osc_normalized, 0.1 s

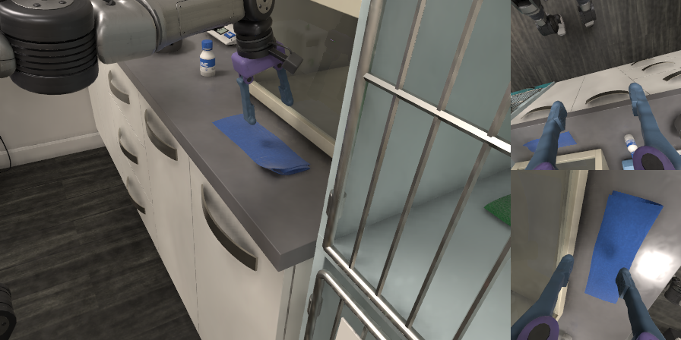R 738 -151 978, 26 0 -96, -96 0 -26, 70. L 438 151 1076, 0 0 -100, 0 100 0, 100. Camera 350 -750 1322, 43 70 -57, 87 -49 5

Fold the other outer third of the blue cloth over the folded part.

[-0.050, 0.004, 0.049, 0.000, 0.056, 0.001, -0.60, 0.000, 0.000, 0.000, 0.000, 0.000, 0.000, -1.00]
